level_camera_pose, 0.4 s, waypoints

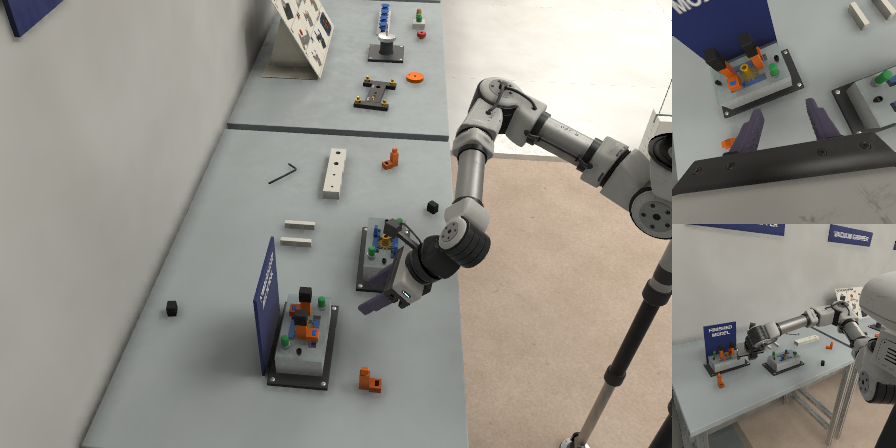R 66 845 802, -64 74 19, 27 -1 96, 59. Base. Camera 952, 0 64 76, 100 0 0
R517711450436574519527499596059 B500500500

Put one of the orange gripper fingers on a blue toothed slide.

R515717419436576509512499599059
